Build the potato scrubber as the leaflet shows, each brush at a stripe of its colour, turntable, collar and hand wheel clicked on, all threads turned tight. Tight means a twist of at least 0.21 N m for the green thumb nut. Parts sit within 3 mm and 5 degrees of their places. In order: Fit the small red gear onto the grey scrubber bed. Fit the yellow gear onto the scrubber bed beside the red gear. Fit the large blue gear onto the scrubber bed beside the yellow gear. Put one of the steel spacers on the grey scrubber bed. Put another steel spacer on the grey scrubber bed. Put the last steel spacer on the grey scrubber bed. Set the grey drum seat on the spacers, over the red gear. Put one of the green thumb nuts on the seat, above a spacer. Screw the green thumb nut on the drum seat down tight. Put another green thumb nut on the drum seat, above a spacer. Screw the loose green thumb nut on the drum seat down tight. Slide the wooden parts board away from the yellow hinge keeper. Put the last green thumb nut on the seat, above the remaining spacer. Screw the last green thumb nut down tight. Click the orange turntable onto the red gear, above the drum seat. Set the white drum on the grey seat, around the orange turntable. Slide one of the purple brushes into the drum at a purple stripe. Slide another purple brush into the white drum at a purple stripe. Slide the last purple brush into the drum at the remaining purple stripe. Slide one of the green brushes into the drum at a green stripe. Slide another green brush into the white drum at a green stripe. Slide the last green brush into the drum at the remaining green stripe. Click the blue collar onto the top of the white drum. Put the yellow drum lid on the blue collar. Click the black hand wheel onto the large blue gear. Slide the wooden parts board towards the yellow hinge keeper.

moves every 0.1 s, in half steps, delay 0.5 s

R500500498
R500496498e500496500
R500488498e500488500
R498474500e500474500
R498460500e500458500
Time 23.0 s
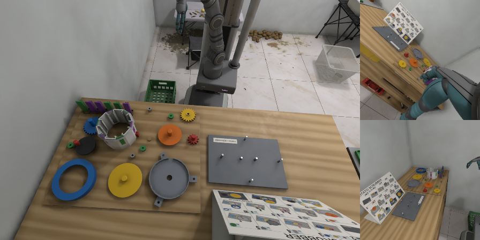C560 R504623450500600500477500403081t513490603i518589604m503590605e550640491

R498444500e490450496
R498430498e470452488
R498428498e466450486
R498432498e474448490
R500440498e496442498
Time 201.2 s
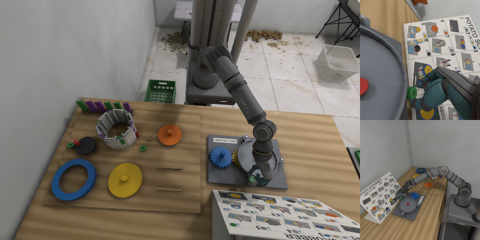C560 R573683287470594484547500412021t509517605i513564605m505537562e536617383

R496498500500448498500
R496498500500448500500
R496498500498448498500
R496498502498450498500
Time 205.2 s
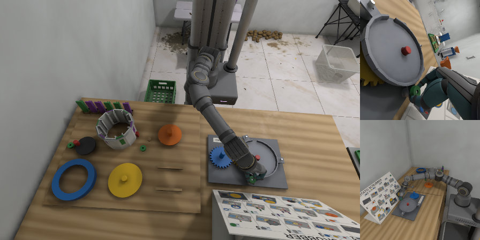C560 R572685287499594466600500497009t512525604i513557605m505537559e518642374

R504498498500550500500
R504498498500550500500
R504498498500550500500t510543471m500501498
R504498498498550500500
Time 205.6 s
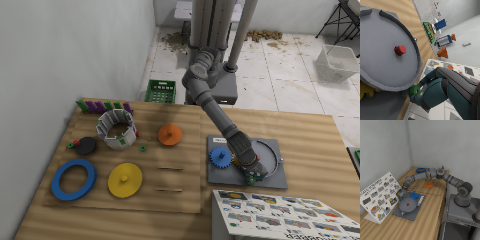C560 R572685287490594468596501472009t511525604i513557605m505537555e516635377

R504498496498550500500
R502496496498546500500
R502496496500536500500
R500496498500528500500t514545470i509457470
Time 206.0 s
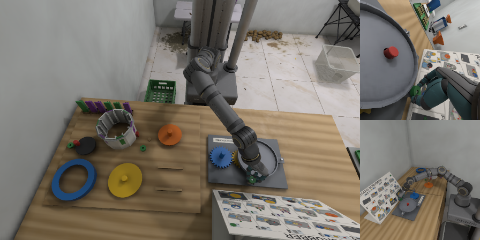C560 R572685288482594471586501449009t509525604i514557605m505537554e519628380

R500496498500522500500
R500496498500520502500
R500496498500518502500
R500496498500518502500
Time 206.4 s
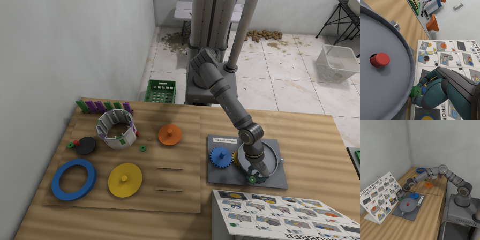C560 R573686287477594475573500432010t508524604i514556604m505538552e525622381

R500496498500518502500
R500496498500518500500t516545469i509457471
R498496498500518502500
R498496498500518500500
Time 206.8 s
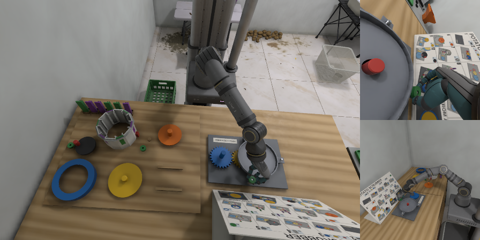C560 R573686287474594478564500424010t507524604i514556604m505538552e530619382

R498496498500520502500
R498496498500520500500
R498496498500520502500
R498496498500518502500t517545469i509458472
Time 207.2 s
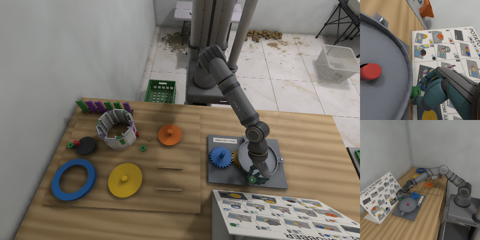C560 R573686287473594480559500419010t507524604i514556604m505538552e532619383

R498496498500518502500
R498496498500518500500
R508498502500518500500
R512498502500516500500
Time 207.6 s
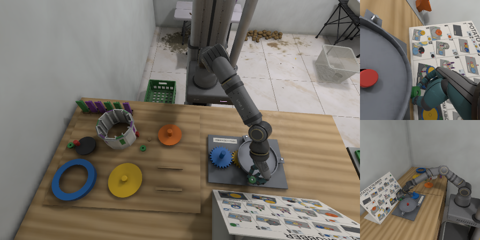C560 R573685287471594483551500414010t507524604i514556604m505538552e536618383

hold
hold
hold
hold
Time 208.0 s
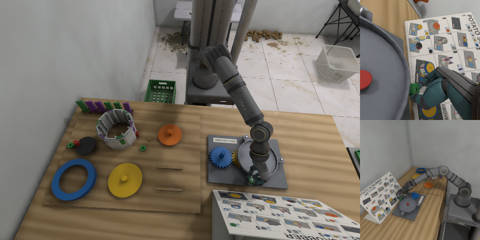C560 R571685287469594486543500410008t513526603i513555604m505538552e538617383

R500500500500500500500
hold
hold
R506498502
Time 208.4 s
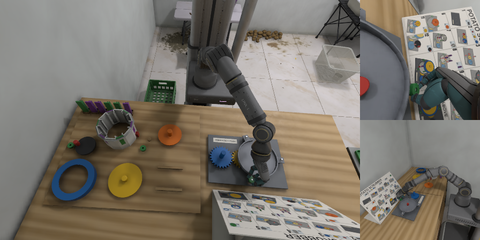C560 R571685287468594487539500408008t512526603i513555604m505538552e539618383

Rt502533476i507470477
R518498504t500533476
Rt499531476i506474479
Rt500532475i506474477
Rt501530477i506475479
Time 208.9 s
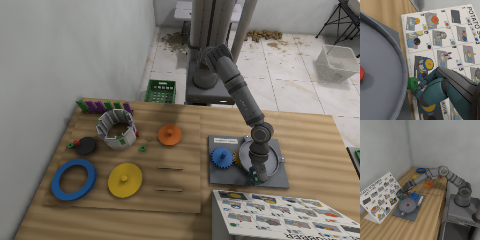C560 R569685286467594487538501408000t519537600i515541600m505538552e539618383

Rt498516489i502488492m500500502
Rt494489501i497514504m500499506
Rt492472504i495530507m500499509
Rt493472504i495529506
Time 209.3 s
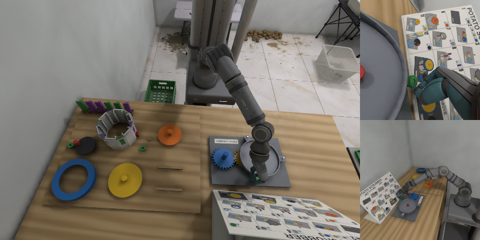C560 R570685287467594487538501408000t522538600i515538600m505538552e539617383

Rt496479503
Rt498491501m500500502
Rt498498500
Rt499500500
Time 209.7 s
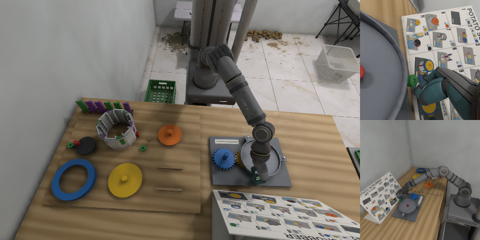C560 R571685287467594487538500408000t521536599i515542602m506537556e539617383

Rt499501501i500499500
Rt499501501
Ri501498500
hold
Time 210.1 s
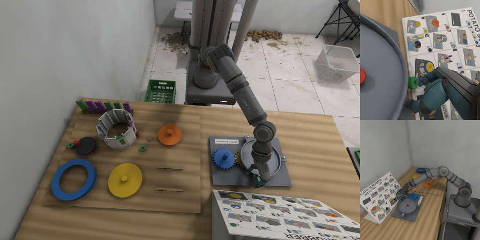C560 R571685287468594487539500408028t515512603i511568606m506537562e539617383

Rt500501500
hold
Ri501499499
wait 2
Rt499501500i500499499
R504496500i500499500
R522492502500500498500
R538486504500498498500
R544484504500490498500
R536484504500482500500
R520490502500468500500
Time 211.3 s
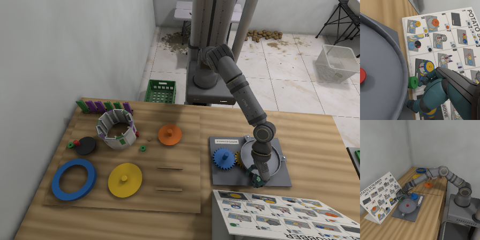C560 R571685287468594487539500408024t513514604i513564605m506537562e539617383

R508494502500460500500
R500498502500452498500
R498498502500450498500
R496500502500450498500
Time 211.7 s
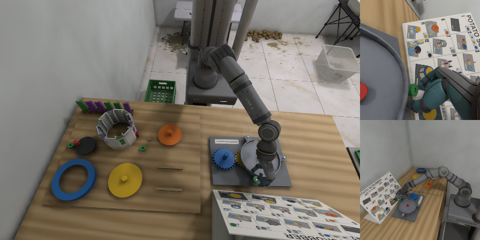C560 R577684287469594486541500409023t513514604i513564605m506537562e541618383

R496498502500450500500
R496498502500450500500
R496498500500448500500
R496498500500448498500
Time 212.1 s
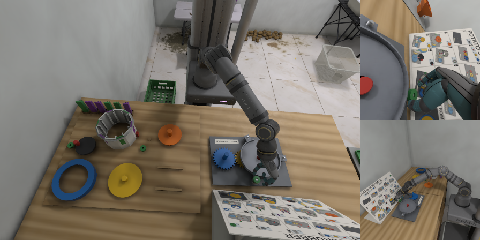C560 R579683287472594480558500419023t513514604i513564605m506537562e537618382

R496498500500448498500
R496498500498450498500
R494498500498450498500
R494500502498450498500
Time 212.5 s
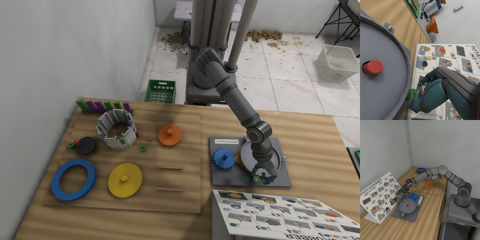C560 R579683287479594473580501440023t513514604i513564605m506537562e527623380

R494500502500448498500
R496500502500448500500
R496498500500450500500
R498498500500452500500
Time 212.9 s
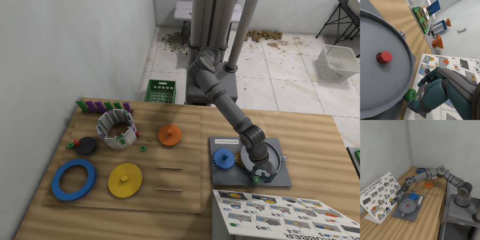C560 R579683287488594468593500463023t513514604i513564605m506537562e521630378

R498500500500456500500
hold
R498500500500482500500
hold
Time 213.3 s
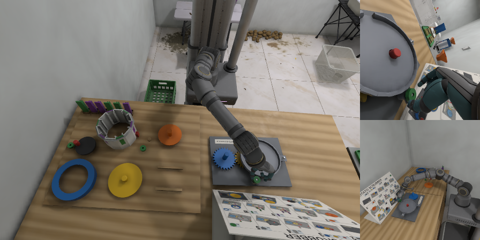C560 R578683287496594466599499486023t513514604i513564605m506537562e520636375

hold
R498500502500500500500
hold
hold
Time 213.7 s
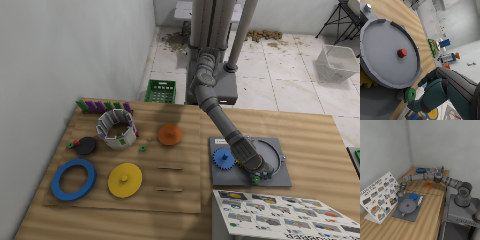C560 R578683287503594466600499507023t513514604i513564605m506537562e524642372

R500498500
R498500500
R494510498
R490516498500500502500
